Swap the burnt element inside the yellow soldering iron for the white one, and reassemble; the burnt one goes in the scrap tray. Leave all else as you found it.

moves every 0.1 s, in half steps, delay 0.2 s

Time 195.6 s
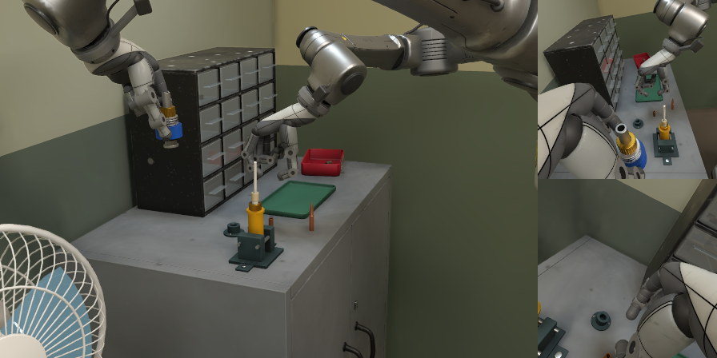C517 R499590539489598482407496537015t516529622i518573624m507547580r489544571e591540602 L463548476539592499497500400019t515474634i516426635m507451568r489453560e498483390

R504554503 Lt498477494
R504536500 Lt498477494
R503518501 Lt498477494
R503506501 Lt498477493
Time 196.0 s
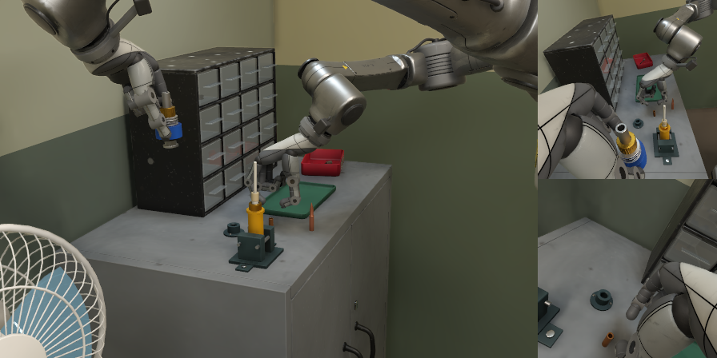C517 R499603541489598482407496538015t516529622i518573624m507547580r489544571e592546601 L463548476539592499497500400019t515474634i516426635m507451568r489453560e498483390

Lt498477493
Lt498477493
Rt500501500i500499500 Lt498477493
R502508495t501504500i500496500 Lt498477493
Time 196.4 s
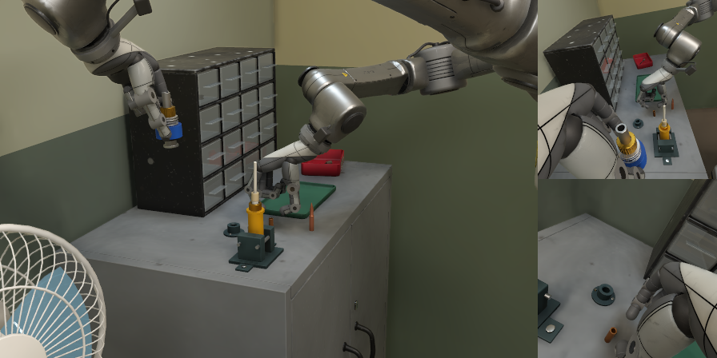C517 R499605541489598483407496538015t516529622i518573624m507547580r489544571e593547601 L463548476539592499497500400019t515474634i516426635m507451568r489453560e498483390

R499520489t501505500i500495500 Lt498477493
R498526487t501505500i500495500e496526487 Lt498477494
R498522487t501505500i501495500 Lt498477494
R501512493t501505500i501495500 Lt498477494
